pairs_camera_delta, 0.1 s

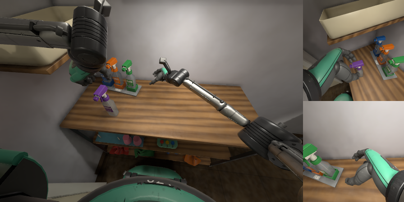R 11 -140 632, -69 25 67, 30 -75 59, 72, tips 15 3 124, 23 90 126, 7 90 125, -10 40 66, -21 39 59. L -188 -89 368, 7 20 98, 99 12 -9, 43, tips 15 -18 125, 24 -76 125, 6 -75 125, -10 -40 66, -22 -39 60. Base. Camera 545, -1 -62 -78

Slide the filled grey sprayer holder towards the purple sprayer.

R: position x=+1 y=+0 z=-2 rotation rx=+0.0 ry=-0.1 rz=-0.1 grip=+1 thumb thumb_x=+0 thumb_y=+0 thumb_z=+0 index index_x=+0 index_y=+1 index_z=+0 middle middle_x=+0 middle_y=+0 middle_z=+0 ring ring_x=+0 ring_y=+0 ring_z=+0 little little_x=-1 little_y=+0 little_z=+0 | L: position x=+1 y=+0 z=-1 rotation rx=+0.0 ry=+0.1 rz=+0.0 grip=+1 thumb thumb_x=+0 thumb_y=+1 thumb_z=+0 index index_x=+0 index_y=+0 index_z=+0 middle middle_x=+0 middle_y=+0 middle_z=+0 ring ring_x=+0 ring_y=+0 ring_z=+0 little little_x=+0 little_y=+0 little_z=+0 | base forward=+0 left=+0 turn_left=+0.0
